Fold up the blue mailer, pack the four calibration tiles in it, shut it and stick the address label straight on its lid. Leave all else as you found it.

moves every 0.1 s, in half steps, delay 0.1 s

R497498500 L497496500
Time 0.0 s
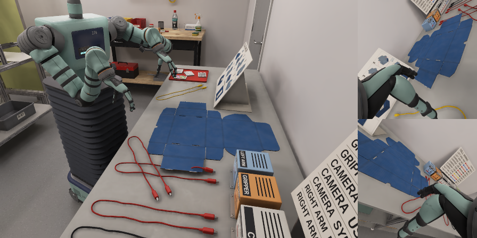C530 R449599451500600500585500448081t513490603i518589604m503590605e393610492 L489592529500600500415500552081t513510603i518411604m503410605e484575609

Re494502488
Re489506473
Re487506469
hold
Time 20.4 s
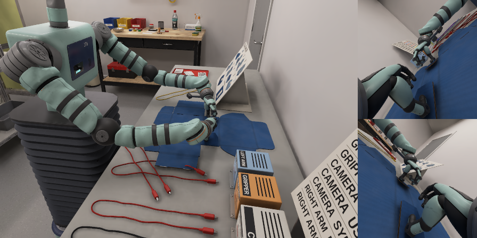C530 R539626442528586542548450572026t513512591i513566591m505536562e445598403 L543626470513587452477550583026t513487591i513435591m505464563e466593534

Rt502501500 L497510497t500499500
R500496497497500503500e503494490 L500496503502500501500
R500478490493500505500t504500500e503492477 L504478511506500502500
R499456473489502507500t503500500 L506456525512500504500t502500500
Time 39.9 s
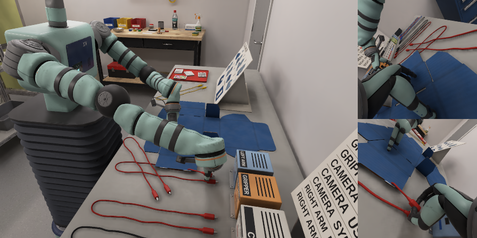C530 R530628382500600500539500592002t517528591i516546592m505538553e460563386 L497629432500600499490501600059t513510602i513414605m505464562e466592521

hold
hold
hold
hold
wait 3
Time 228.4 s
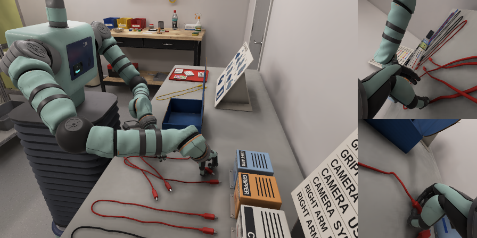C530 R531632391510599491570499572006t515525591i515551591m505536562e441576365 L488625403530590467463543582042t512487604i518433605m503432606e455601510

Rt500503500i500495501 Lt505507501
Rt500501500i501495500
Rt500501499i500498499
Rt501505497i501495497m500500498 Lt505508501
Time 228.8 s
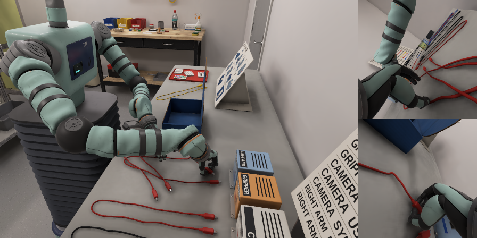C530 R531632391510599491570500572003t514526591i516547592m505536562e441576365 L488625403530589467463543582042t512487604i518433605m503432606e455601510

Rt501509495i501493495m501500497
hold
Rt501509497i502491496m500500497 Lt506508500
Lt506509500
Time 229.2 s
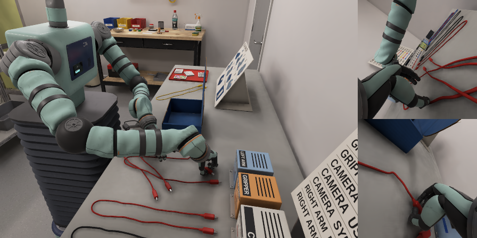C530 R531632391510599491570500572002t515528589i515547591m506536559e441576365 L488625403530590467463543582043t512487605i518433605m503432606e455601510

Rm500500497
hold
Lt506509500
R500500500500498500500m500500498 Lt506510500
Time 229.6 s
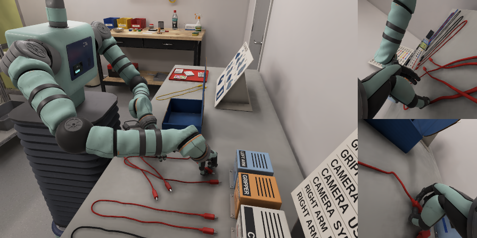C530 R531632390510599491570500571001t515528590i518547592m506536556e441576365 L488625403530589467463543582043t512488605i518433605m503432606e455600510

R503498500500486500500
R507498498497474500500 Lt507510500
R509498495498470499500i499491495m500501498
R509498495500470500500
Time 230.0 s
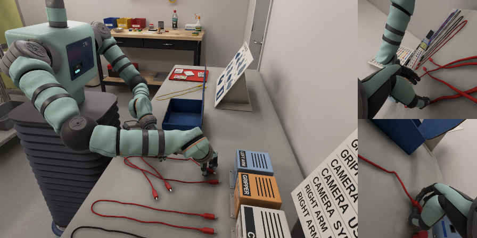C530 R532632390511599491560500580001t515528590i518547592m505536554e443576367 L488625403530589467463543582043t512488605i518433605m503432606e455600510

R509498495500472500500 Lt507510500
R511498496500474500500 Lt507511500
R510498498499478502500
R507498498497484500500
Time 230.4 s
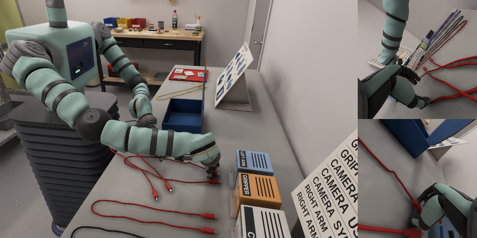C530 R534632389513599495542499591002t515528590i515547592m506537553e450575374 L488625403530589467463543582043t512488604i518433605m503432606e455600510

R507498498498492499500
R508498496
R509498495
R497498500500500500500 L500498500500500500500t507512500
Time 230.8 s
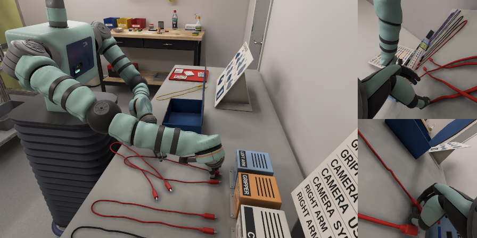C530 R536632388513599495537500593002t516527590i516547592m506537553e455572381 L488625403530589467463543582043t512488604i518433605m503432606e455600510

hold
Lt506512499
hold
hold
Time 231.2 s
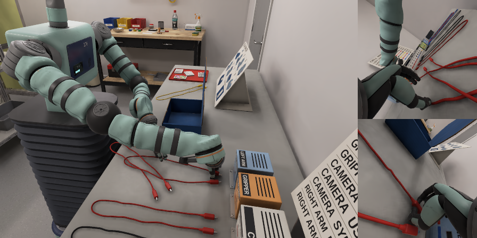C530 R536632388514599495536499593002t516527590i516547592m506537553e455572380 L488625403530589467463543583046t514490604i518433605m503432606e455600510

Lt505509500
hold
hold
Lt504508500
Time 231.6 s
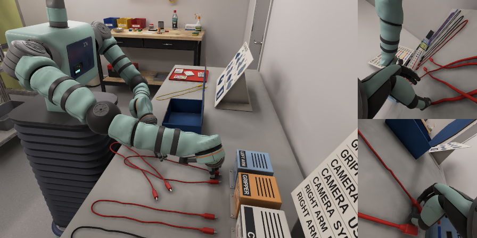C530 R536632388514599495536499593002t516527590i516547592m506537553e454572380 L488625403530589467463543582045t514490604i518433605m503432606e455600510

hold
hold
hold
hold
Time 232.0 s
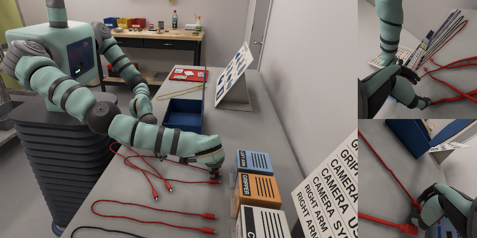C530 R536632388514599495536499593002t516527590i516547592m506537553e454572380 L488625403530589467463543582045t513490604i518433605m503432606e455600510

Lt504508500
hold
Lt504507500
Lt503507500
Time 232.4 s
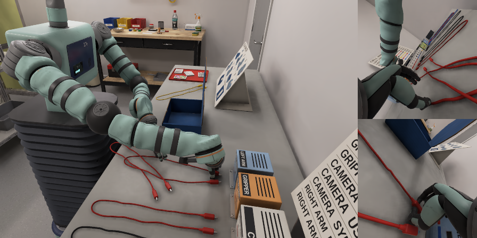C530 R536632388514599495536499593002t516527590i516547592m506537553e454572380 L488625403530589467463543582045t513490604i518433605m503432606e455600510

hold
L497500503
L498492506t503507500
R496496502 L501486508497498500500t503506500
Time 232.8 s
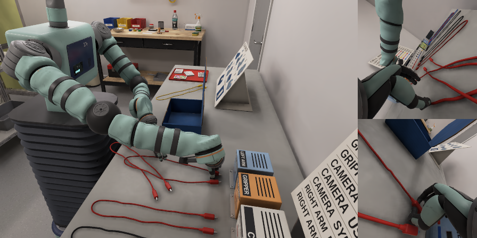C530 R536632388514599495536499593002t516527590i516547592m506537553e454572380 L488624403530589467463543582047t514492605i518433605m503432606e455600510

R493496505497500500500 L510486510t502503500
R489496507497498500500 L520494511t498496500
R483496505497494497500t500508497i502491494 L522504510t497494500
R482498506498492496500 L521512506
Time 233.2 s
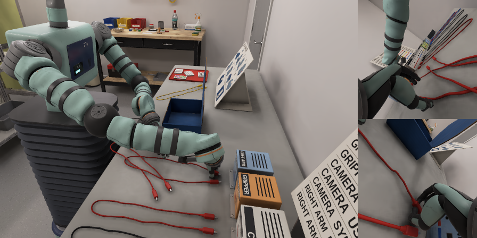C530 R535632389514599494535501594002t516528590i516547592m506537553e453573378 L491623405530589466463544582049t515493605i518433605m503432606e456600511

R483498505499492494500 L512510502
R483496505499490494500 L505506497
R486496504498490496500 L498504486
R493498502498492496500 L494502475
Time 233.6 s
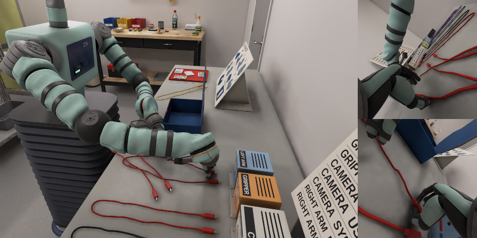C530 R532632389518598494528501596002t515527590i517547592m506537553e449576373 L494625404530589466463544582043t512488604i518433605m503432606e457599510

R496498502499492494500 L492502468e502482466
R496498502499490494500 L492502462e509474463
R497498500498490496500 L490502461e509472463
R499498502500492497500 L491500467t503502501e508474465
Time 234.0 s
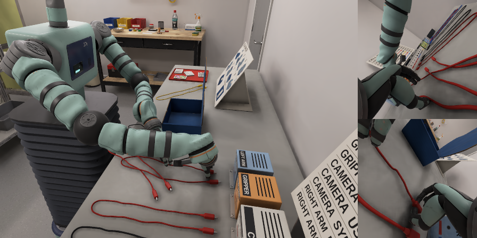C530 R532632389522597494522501598002t515527590i517547591m506537553e448576373 L493626397530589466463544582042t510487604i518433605m503432606e458595504

R499498502500496497500 L493500474t504503501e504478473
L495500481e502482478
L498500493t505503501e505488491
Rt500506498i500493496 L499496504t505503500e510490500
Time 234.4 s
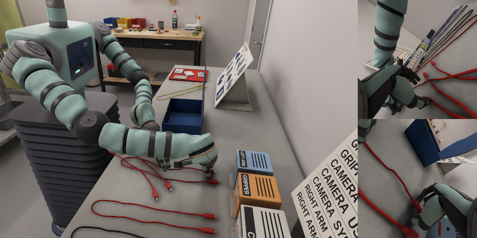C530 R532632389524597495519500598002t515527590i517547591m506537553e448576373 L492625392530589466463544582043t511488605i518433605m503432606e459590499

Rt500502500i500498499 L500482510t505504500e521484512
Rt500499500i500501500 L501458521t503507500i500497500m500498500e532476524
Rt500499500 L506424543t499509500i500492500m500492500e545470546
Rt500498499i500502500 L509398566t497510500i500489500m500489500e551464564
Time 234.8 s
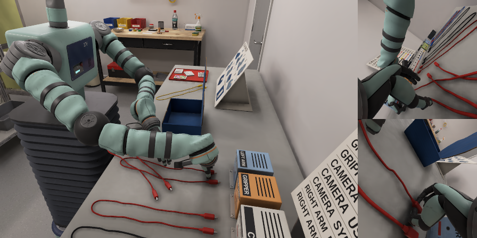C530 R532632389524597495519500598004t515526591i516548591m506537553e448576373 L492619395530589466462544582049t516493605i518431605m503431606e464587502

R496498505t500498499i500503500 L509396584t497507500e551464577
Rt500495500i500508501m500500502 L510408596e543466586
Ri499509500m500500505 L511438611e530478603
R496494502t499498501i498509501m500499507 L512468625e516486618
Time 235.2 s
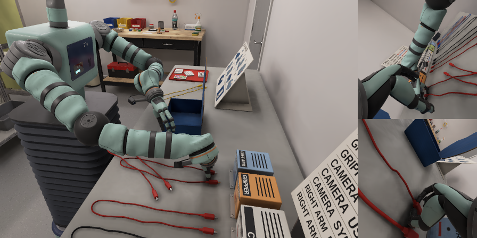C530 R532632389524597495519500598010t515522590i516552591m506537554e448576373 L495599413530589465463545581067t513501605i518421606m503421606e474580519

R497484503i498506501m500499506 L511484632e502488628
R497476503t500502500i499502501m500500505 L509492623e493484617
Ri499498500 L504496575
Ri500497500
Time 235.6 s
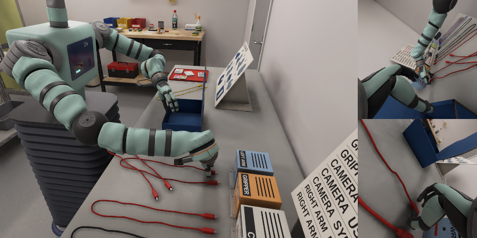C530 R532629390524597495519501598013t514522591i514558592m506536561e448575372 L498597439531589465463545581067t512501605i518421605m503421606e475578545

Rt500501500
R498496499
L499498502
hold
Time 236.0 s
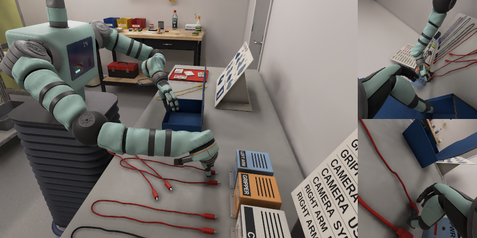C530 R532629389524597495519500598011t515523591i514556592m506537562e448575372 L498597440530589466462544582067t512501605i518421605m503421606e474577548

hold
R496494502
hold
hold
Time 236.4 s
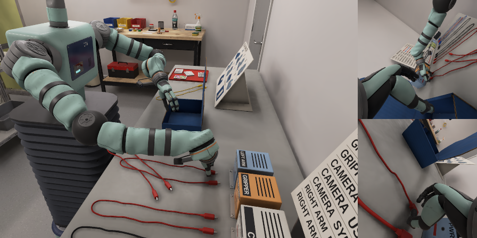C530 R532629390524597495519501598011t514523591i515556592m506537562e448575372 L498597440530589466462544582067t512501605i518421605m503421606e474577548

R497494500500502500500 L500496510
R487476503500514503500 L505496558500498500500
R476458504500528503500t499497500i499503500 L510496608502496501500
R472462506502526504500 L516496631502488504500
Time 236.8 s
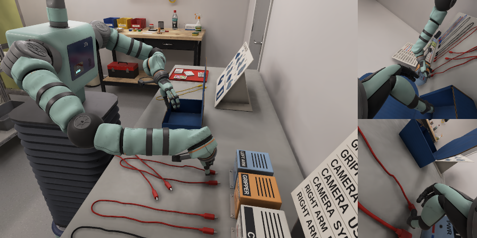C530 R530626389522597493526501596011t514523591i514556592m506537562e446575369 L499597448530589466461544581067t513501605i518421605m503421606e473576553

R471478505502518504500t500497500 L519498633502478510500
R466486501503518505500i500501500 L521500633503474513500
R461484497505522507500 L524502630506474512500e447446591
R457484496505524507500 L524502630506474512500e445438581
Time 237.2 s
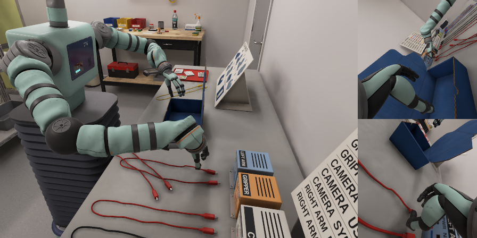C530 R523621390517598491542501591015t514520591i514559592m506537562e438574360 L503597477529592472446539575067t512501605i518421605m503421606e463569577

R456484498505522507500 L524500630504474511500e440436575
R463486498503518505500 L527500629504476511500
R474488500502512504500 L531498630504476511500
R487492500 L538498628506474512500
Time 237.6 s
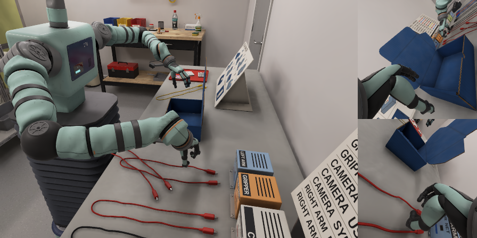C530 R515619389512599491556501583015t514520591i514559592m506537562e429572353 L509598506525595480431532564067t512501605i518421605m503421606e450555593

R494496501502502501500 L542500626506472512500
L545500623504474511500
L546498624504474511500
L545496623506474512500
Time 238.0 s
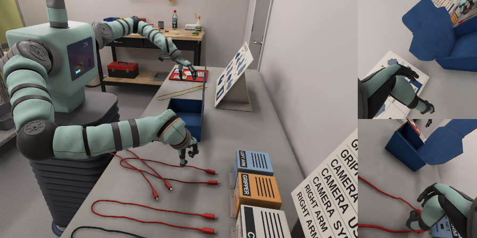C530 R514618389511599492557500582015t514520591i514559592m506537562e428571352 L519598533519597487417523550067t512501605i518421605m503421606e440542600

L543496622507474511500
L545498623505474509500
L546498624504474511500
L546498622504474511500
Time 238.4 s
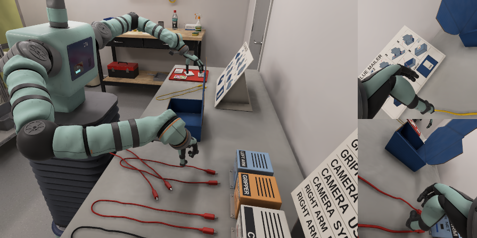C530 R514618389511599492557500582015t514520591i514559592m506537562e428571352 L529599561513599493407514533067t512501605i518421605m503421606e437537601

L546498622505474509500
L545498623507474511500
R498498499 L542498616506474512500
L533498590504480508500
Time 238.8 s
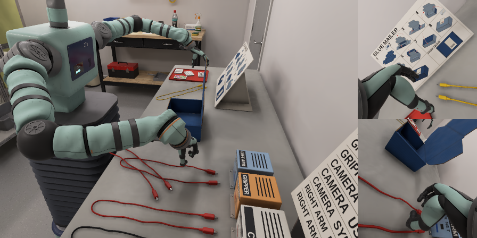C530 R514618389511599492557501582015t514520591i514559592m506537562e428571352 L539599588505600497401505515067t512501605i518421605m503421606e441541599

L522498559505486504500
L511498532
L502498510
L497498500502500501500
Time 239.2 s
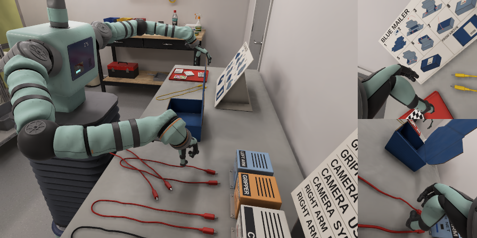C530 R514618389511599492557501582015t514520591i514559592m506537562e428571352 L543599600502600499400502507067t512501605i518421605m503421606e447545596

hold
hold
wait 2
R498498499 L498496496
R498498496 L497496495
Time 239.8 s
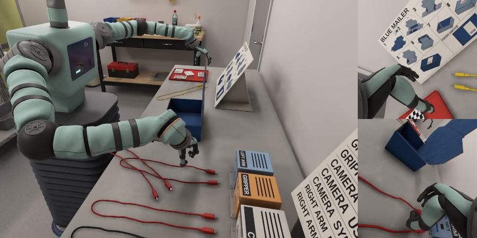C530 R514618389511599492557501582015t514520591i514559592m506537562e428571352 L543599600501600499400501507067t512501605i518421605m503421606e447545596

R498498496
hold
hold
R477498507505500504500t500501500i500499500
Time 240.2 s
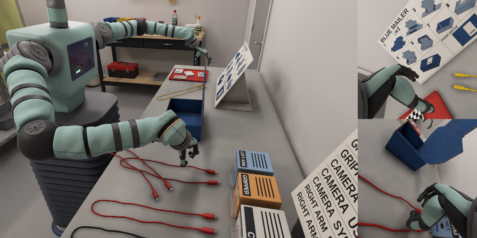C530 R514618389511599492557500582015t514520591i514559592m506537562e428571352 L543599600501600499400501507067t512501605i518421605m503421606e447545596

R453498516511500509500t500504499i501496499m500500499
R427496526519502515500t500502500i500499500m500500501
R407496533523502519500t500503499i500497499m499500500
R400498535525500520500t500499500i500501500m500500501
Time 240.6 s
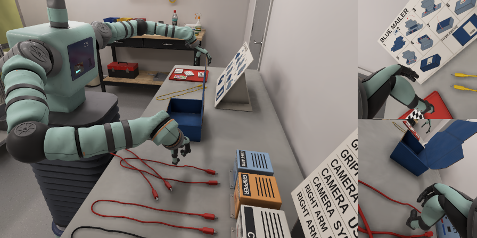C530 R505618392505600499558498581012t514522590i515556591m506537562e422570349 L543599600501600499400501507067t512501605i518421605m503421606e447545596

R399498537525500523500t500499500e449486477
R399498537527502524500
R397500538527502524500 L498498499
R399502539530502524500
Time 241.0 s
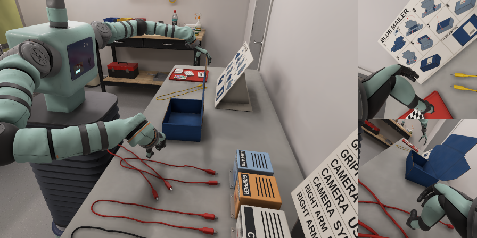C530 R483618401490598517560492580013t514522590i515557591m505537563e410567343 L543599600501600499400501507067t512501605i518421605m503421606e447545596

R400504538530500524500
R399508539519500518500
R399514542509500508500
R398520544
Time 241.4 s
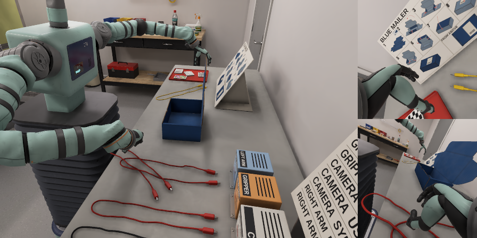C530 R461619410476591534562487577013t514521590i515557591m506537563e398566340 L543599599501600499400501507067t512501605i518421605m503421606e447545596

R404522543
R427518533
R451512522
R473506511
